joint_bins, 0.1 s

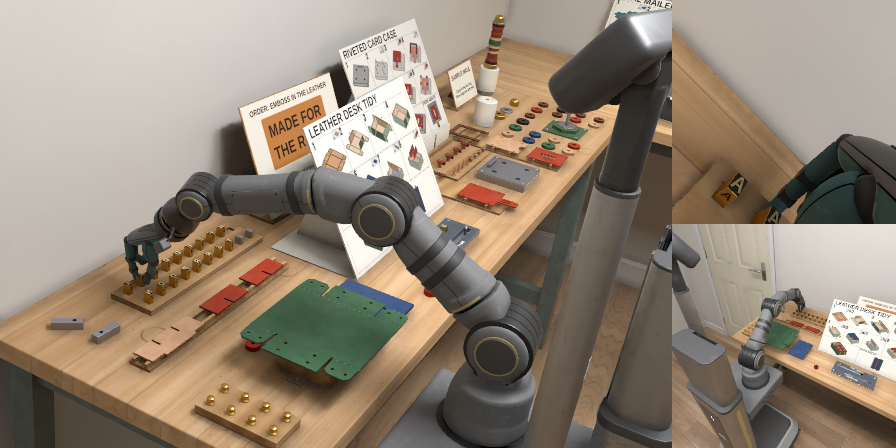R joints -8 46 1 62 -12 35 18, 682 80 30, 1 0 -100, 100 -5 1, 4, tips 13 26 105, 13 49 106, 6 36 62. Torso joints 403. Base. Camera -196 1185 887, 38 -80 -46, -87 -48 12

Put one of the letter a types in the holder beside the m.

128 128 128 128 128 128 128 0 128 131 127 128 126 127 128 128 127 128 128 128 128
